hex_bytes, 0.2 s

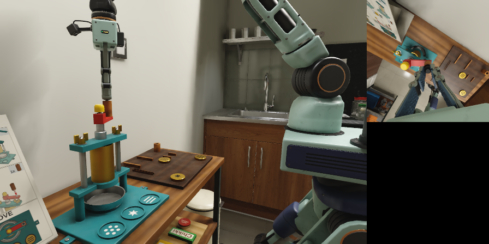R -218 23 635, 0 100 -2, -35 2 94, 17. Base. Camera 339, 0 17 99, 100 -1 0

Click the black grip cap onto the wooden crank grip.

7FF802836800800800FFF800800800
